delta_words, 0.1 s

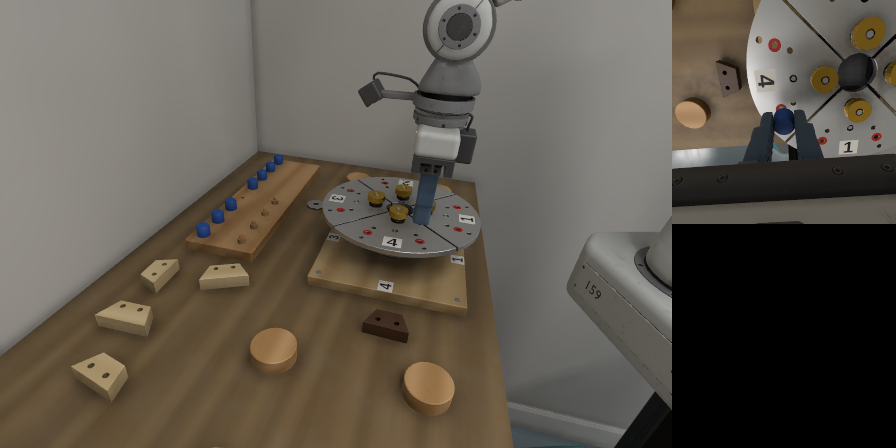R 131 245 465, 0 100 0, 24 0 97, 20. Base. Camera 388, 3 51 86, 100 -6 0

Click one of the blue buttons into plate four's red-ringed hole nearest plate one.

R right 4 down 13 near 3 tipaway 0 close 20 B500500500
